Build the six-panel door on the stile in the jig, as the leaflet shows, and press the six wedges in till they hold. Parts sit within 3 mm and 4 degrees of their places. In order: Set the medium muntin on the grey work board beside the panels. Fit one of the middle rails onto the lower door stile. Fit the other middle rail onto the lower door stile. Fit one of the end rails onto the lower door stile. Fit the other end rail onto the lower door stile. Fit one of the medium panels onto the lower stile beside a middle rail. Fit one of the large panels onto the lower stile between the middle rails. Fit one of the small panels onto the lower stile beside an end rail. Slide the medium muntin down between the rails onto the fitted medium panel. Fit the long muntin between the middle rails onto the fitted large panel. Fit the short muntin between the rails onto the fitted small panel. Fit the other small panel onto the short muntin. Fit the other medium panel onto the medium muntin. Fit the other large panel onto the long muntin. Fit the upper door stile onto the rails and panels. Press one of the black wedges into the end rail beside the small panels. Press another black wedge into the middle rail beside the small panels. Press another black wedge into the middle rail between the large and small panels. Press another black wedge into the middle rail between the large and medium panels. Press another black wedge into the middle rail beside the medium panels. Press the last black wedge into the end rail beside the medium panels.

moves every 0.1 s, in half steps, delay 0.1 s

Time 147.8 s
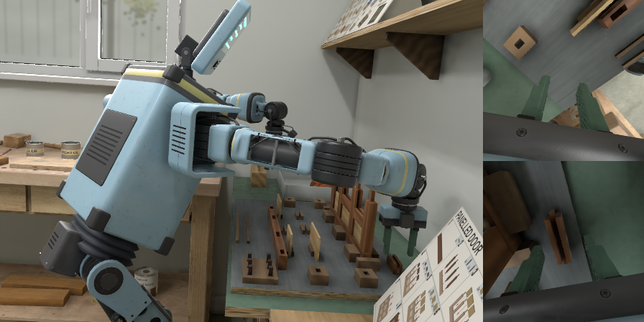C511 R615611532501600499600499493052e555543484 L537585662499600500418499443035e469528698

R500532500
R500536500
R500530500500500500460
R498520501500500500460
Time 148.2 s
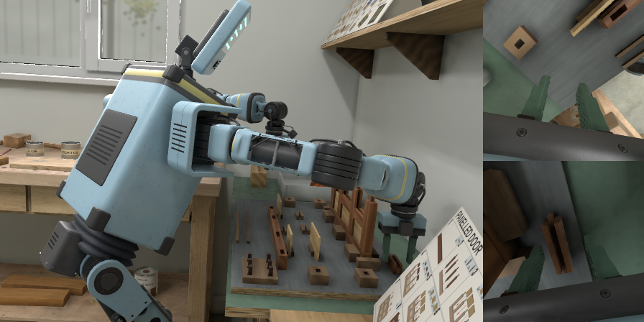C511 R615617532501600499600499493052e556544485 L537585662499600500418499443035e469528698

R498508501500500500460
R500502500500500500464
hold
hold
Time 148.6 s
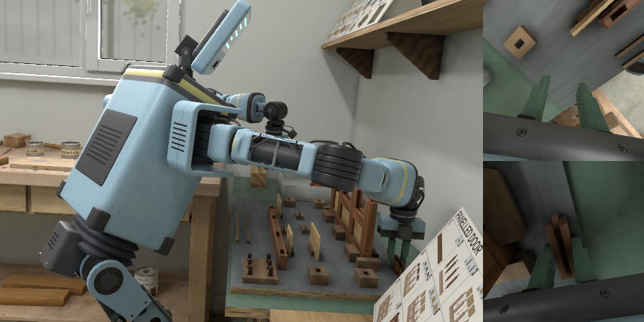C511 R615619532500600499600500493021e556545485 L537585662499600500418500443035e469528698

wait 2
R500498500
R500482500
R500462500
R500436500
R500418500
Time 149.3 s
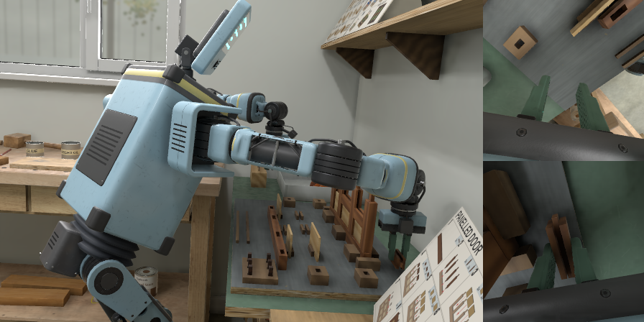C511 R615613532501600499600499493021e555544485 L537585662499600500418499443035e469528698

R500404504
R497402510e503474503
R495406526e509472514
R492414546e516474524
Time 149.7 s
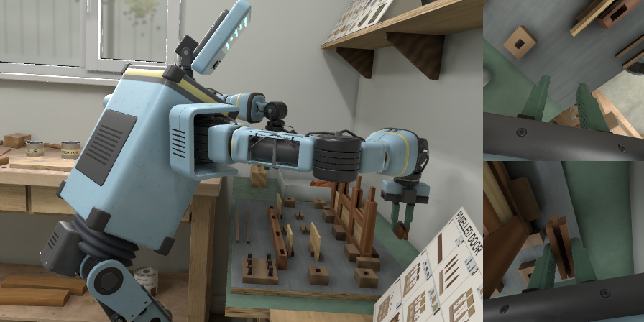C511 R614592534501600500600499493021e555539484 L537585662499600500418499443035e469528698

R487432567500498500500e522476536
R484448583500496500500
R483462590
R480468595501498502500
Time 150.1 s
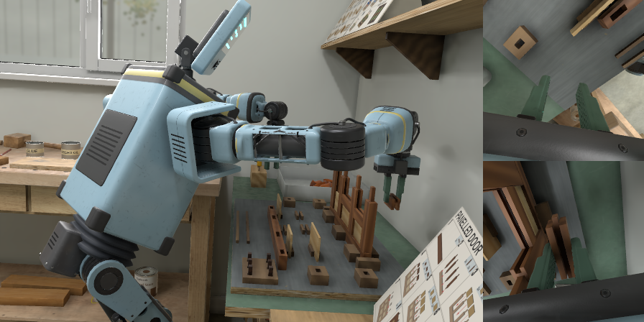C511 R611578550501600499600499495021e559534491 L537585662499600500418500443035e469528698

R479470598
R480472595500498500500
R482472594e520476569 Le502500499
R480472595e517476573
